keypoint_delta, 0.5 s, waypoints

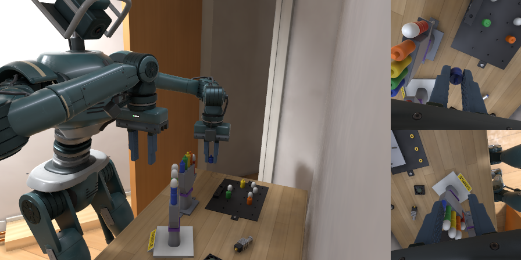R -116 295 663, 0 100 0, -93 0 38, 35. L 62 410 920, 0 100 0, 98 0 -19, 17. Base. Camera 596, 1 32 95, 100 -3 0

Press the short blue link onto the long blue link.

R500500500 L414462471483499499518499500 B500500500
